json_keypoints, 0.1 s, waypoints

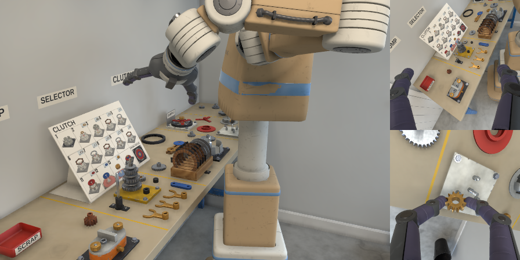R 41 -666 961, 12 -25 -96, -1 -97 25, 25, tips 0 -20 146, 0 22 146. L 246 384 1343, 36 -77 -53, -92 -21 -32, 126, tips 0 75 146, 0 -74 147. Base. Camera 122 1136 1511, 6 -94 -32, -100 -6 0
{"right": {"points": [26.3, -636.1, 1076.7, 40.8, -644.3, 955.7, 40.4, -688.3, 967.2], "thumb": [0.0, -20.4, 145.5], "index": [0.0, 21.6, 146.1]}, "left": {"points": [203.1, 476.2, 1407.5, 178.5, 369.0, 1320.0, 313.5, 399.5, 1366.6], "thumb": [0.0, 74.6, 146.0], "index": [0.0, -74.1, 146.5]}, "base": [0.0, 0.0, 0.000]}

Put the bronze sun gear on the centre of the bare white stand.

{"right": {"points": [11.7, -639.9, 1061.0, 45.1, -687.9, 955.1, 34.7, -714.1, 968.2], "thumb": [0.0, -4.4, 139.7], "index": [0.0, -2.0, 136.7]}, "left": {"points": [203.2, 476.2, 1407.2, 178.6, 369.1, 1319.7, 313.6, 399.6, 1366.3]}, "base": [0.3, 0.2, 0.001]}
